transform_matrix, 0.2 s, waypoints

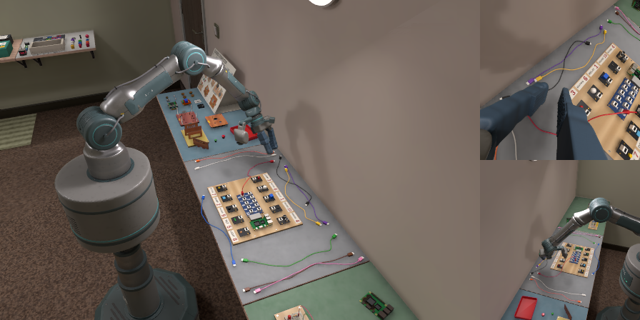R 684 -216 126, 3 -54 -84, -99 -11 3, 22. Base. Camera -335 -1139 1063, 54 60 -58, 73 -68 -3
matrix: 0.111 -0.993 0.029 0.684 -0.837 -0.109 -0.536 -0.216 0.536 0.035 -0.844 0.126; gripper: 0.022
base: 0.000 0.000 0.000

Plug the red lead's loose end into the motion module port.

matrix: 0.209 -0.974 0.091 0.695 -0.733 -0.218 -0.645 -0.211 0.648 0.068 -0.759 0.114
